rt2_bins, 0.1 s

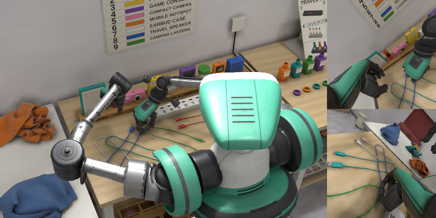R 556 95 19, 0 -1 -100, -18 98 -1, 0, tips 18 38 107, 19 50 108, 6 45 63, -10 43 56, -22 41 51. L 559 204 186, 0 1 -100, -100 0 0, 24, tips 15 -28 124, 21 -66 126, 4 -67 125, -12 -67 122, -28 -69 109. Base. Camera -665 563 1324, 68 -30 -67, -40 -91 1

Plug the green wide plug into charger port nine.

0 128 128 128 128 128 128 255 128 126 130 127 130 130 128 128 128 128 128 129 128 128 128 128 128 128 128 128 128 191 128 128 128 128 128 128 128 128 128 128 128 128 128 128 128 128 128 128
